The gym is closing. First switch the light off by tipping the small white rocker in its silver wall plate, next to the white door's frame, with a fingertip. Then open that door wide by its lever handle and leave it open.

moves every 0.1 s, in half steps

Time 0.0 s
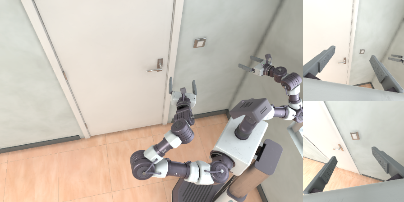C556 R647803531440533572578504563104e715825450 L537751452504510599599514495104e489767349

R502498496500500500487 L502498496
R493502504
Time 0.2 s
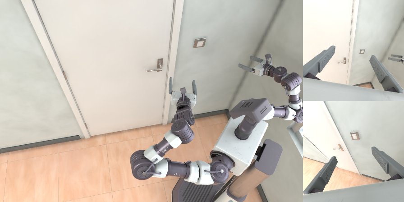C556 R647803532440534572578504563100e715825450 L537751452504510599599514495104e490766349

R479510519497504497463
R463518539493506495500
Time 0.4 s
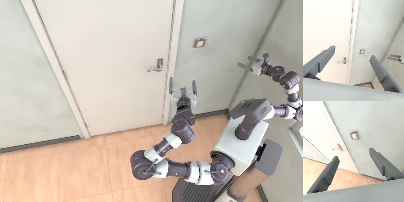C556 R644805535441535573579504561083e714824453 L537751452504510599599514495104e490766349

R449528557492508494460e501448558
R440532568490512492464
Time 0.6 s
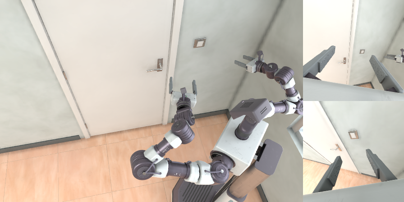C556 R638808541444539573581504559066e714819459 L537751452504510599599514495104e490766349

R437534568489512491460e490424584
R436534566489512491460e477422594
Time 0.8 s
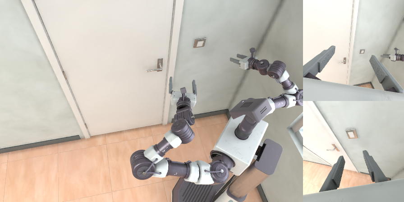C556 R631812549449544574583504555048e713811468 L537751453504510599599514495104e490766349

R439536564488514492460e464434600
R437536565488516492460e445444612
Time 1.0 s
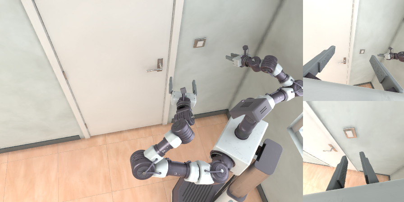C556 R625816556454549574586504551030e710804478 L537751452504510599599514495104e490766349

R436538563488516489466
R435538562488514489500
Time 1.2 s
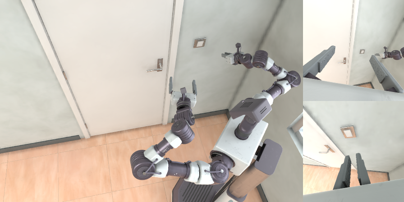C556 R618820563460554574589503546012e703799490 L537751452504510599599514495104e490766349

R436540561486514488500e412456599
R435542559486514491500e406468593
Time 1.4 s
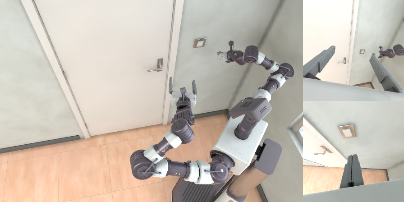C556 R613824568464558573590502543000e694795500 L537751453504510599599514495104e490766349

R433542558488514492500
R436540558490512492500
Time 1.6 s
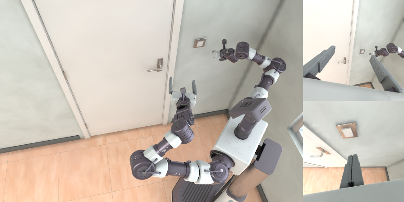C556 R604830576470564571593501538000e685793509 L537751453504510599599514495104e490766349

R436536563493508493500
R444528572496506496500
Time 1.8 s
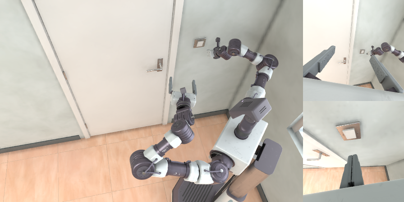C556 R597834584474566570594500535000e675793515 L537751452504510599599514495104e490766349

R452520581
R469508576
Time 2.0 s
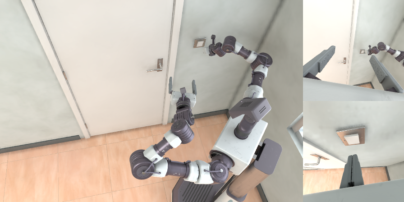C556 R592836592475567570594500534000e668793518 L537751453504510599599514495104e490766349

R481500563
R493494536
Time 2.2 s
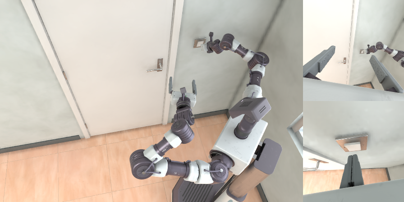C556 R591836598475567570594500534000e664794520 L537751453504510599599514495104e490766349

R498494513
hold
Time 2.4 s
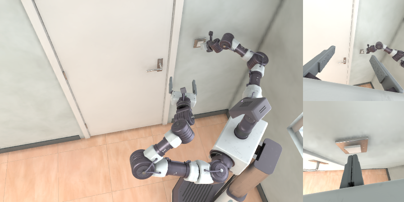C556 R591836600474567570594500534000e663794521 L537751453504510599599514495104e490766349

hold
hold
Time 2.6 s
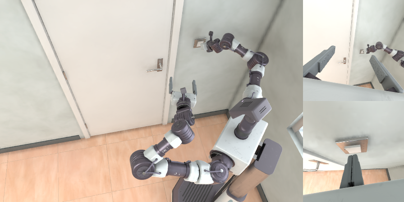C556 R591836599474566570594500534000e663794521 L537751452504510599599514495104e490766349

hold
hold
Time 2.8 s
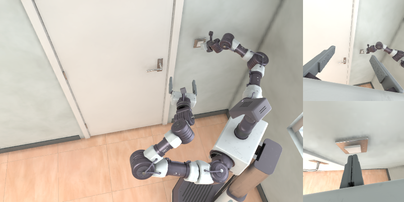C556 R591836600474566570594500534000e663794521 L537751452504510599599514495104e490766349

R502496496
R503494494
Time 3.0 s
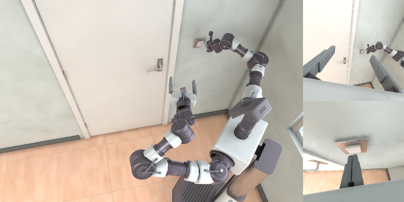C556 R591836600474566570594500534000e663794521 L537751453504510599599514495104e490766349

hold
hold
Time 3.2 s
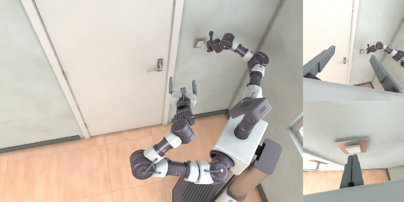C556 R591836599474566570594500534000e663794520 L537751452504510599599514495104e490766349

hold
R499498499
R497498508
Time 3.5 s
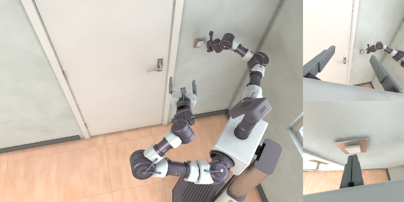C556 R591836600474566570594500534000e663794521 L537751452504510599599514495104e490766349

R498498518
R496498522
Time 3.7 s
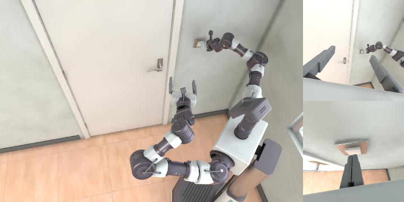C556 R591836602475566570594500534000e662794521 L537751452504510599599514495104e490766349

R493498519
R495498515
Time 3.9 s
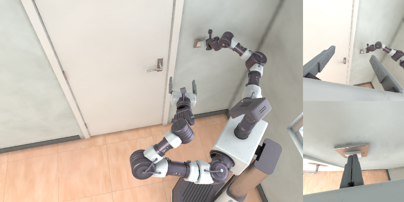C556 R590836604474566570594500534000e660794522 L537751453504510599599514495104e490766349

R498496513
hold
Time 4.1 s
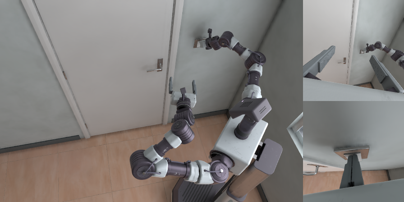C556 R590836606474566570594500534000e659794522 L537751452504510599599514495104e490766349

hold
hold
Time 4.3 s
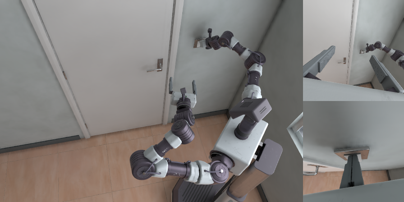C556 R589836606474566570594500534000e659794522 L537751452504510599599514495104e490766349

R500500500
hold
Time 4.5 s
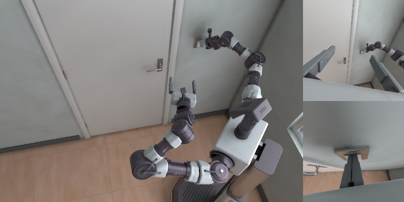C556 R589836606474566570594500534000e659794522 L537751452504510599599514495104e490766349

R502498487
R507498466
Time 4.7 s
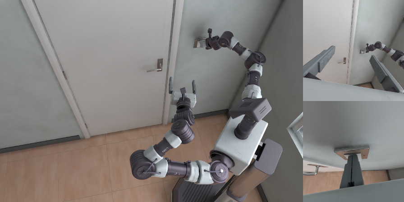C556 R590836605475566570594500534000e659794522 L537751453504510599599514495104e490766349

R504502448506494497510
R493506439513486491507
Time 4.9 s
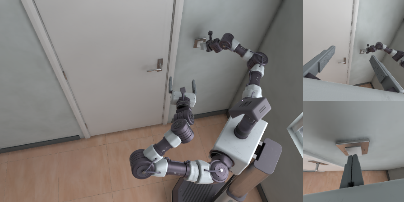C556 R590836601474565571593499536000e663794521 L537751453504510599599514495104e490766349

R476514441519478485514
R456522451523476484500
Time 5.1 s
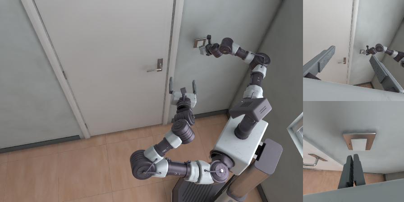C556 R587838594471561574589489544007e665795520 L538751452504510599599514495104e490766349

R437534460523476484518
R422542468522476483500
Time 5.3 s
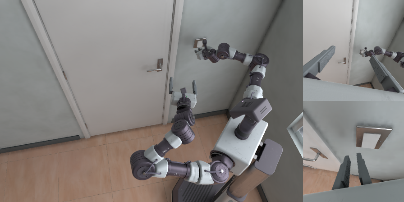C556 R580842590468556576584480550022e664796520 L537751452504510599599514495104e490766349

R418542472524474481511
R423538475525474483500
